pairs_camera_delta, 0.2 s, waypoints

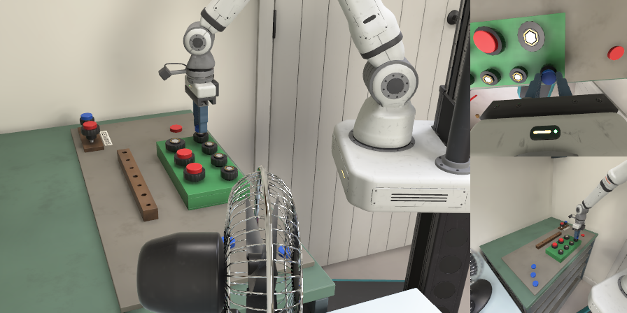R -89 -81 1409, -1 90 45, -36 -42 83, 31. Camera 658, 1 -89 -45

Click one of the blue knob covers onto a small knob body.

position x=+0 y=+4 z=+1 rotation rx=+0.0 ry=+0.0 rz=+0.1 grip=-12
